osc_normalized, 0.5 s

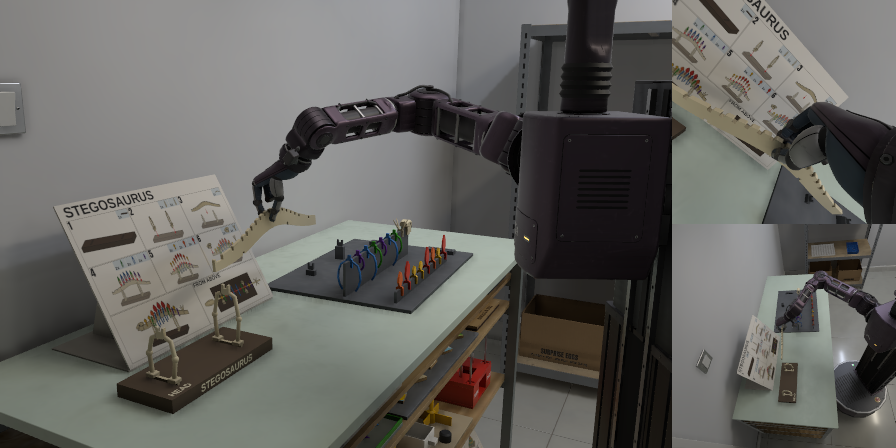R 539 -325 208, 1 -1 -100, 91 -42 2, 1, tips 13 32 104, 19 45 106, 6 45 105, -9 35 47, -18 35 43. Base. Camera 359 913 474, 4 -97 -22, -100 -4 0

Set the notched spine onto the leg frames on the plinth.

[0.215, 0.700, 0.069, 0.003, -0.012, -0.017, 1.00, 0.000, 0.000, 0.000, 0.000, 0.000, 0.000, 0.000, 0.000, 0.000, 0.000, 0.000, 0.000, 0.000, 0.000, 0.000, 0.000, 0.000, 0.000]
